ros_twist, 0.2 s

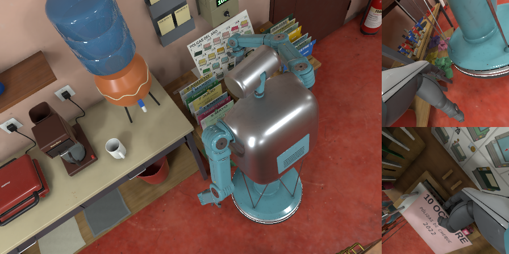R 456 -222 789, -91 3 -40, 40 15 -90, 14, tips 16 36 121, 22 66 128, 4 63 127. L 104 322 407, -8 12 -99, -57 81 14, 96, tips 15 12 123, 21 -106 124, 4 -106 125. Base. Camera -454 494 2327, 48 -15 -87, -56 -81 -17

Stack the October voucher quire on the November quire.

right_twist: {linear: {x: 0.019, y: -0.003, z: -0.002}, angular: {x: 0.01, y: -0.09, z: 0.00}}
right_gripper: {position: 0.013}
right_thumb: {thumb_x: 0.000, thumb_y: 0.000, thumb_z: 0.000}
right_index: {index_x: 0.000, index_y: 0.000, index_z: 0.000}
right_middle: {middle_x: 0.000, middle_y: 0.000, middle_z: 0.000}
left_twist: {linear: {x: 0.000, y: 0.000, z: 0.000}, angular: {x: 0.00, y: 0.00, z: 0.00}}
left_gripper: {position: 0.096}
left_thumb: {thumb_x: 0.000, thumb_y: 0.000, thumb_z: 0.000}
left_index: {index_x: 0.000, index_y: 0.000, index_z: 0.000}
left_middle: {middle_x: 0.000, middle_y: 0.000, middle_z: 0.000}
cmd_vel: {linear: {x: 0.000, y: 0.000}, angular: {z: 0.00}}
